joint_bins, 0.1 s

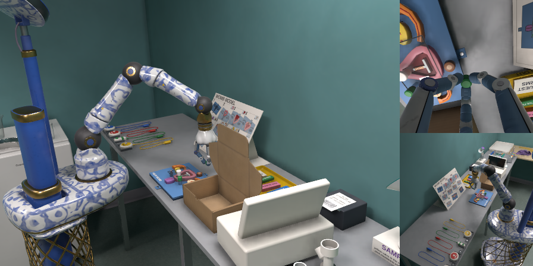R joints 18 37 -37 92 25 59 -1, 422 -347 970, 1 -1 -100, 48 -88 2, 13, tips 0 -15 146, 12 7 146, -14 7 147. Torso joints 540. Base. Camera -632 -1475 1657, 63 70 -34, 73 -68 -5

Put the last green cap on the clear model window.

120 115 125 149 123 119 129 0 128 128 128 128 128 128 128 128 128 128 128 128 128
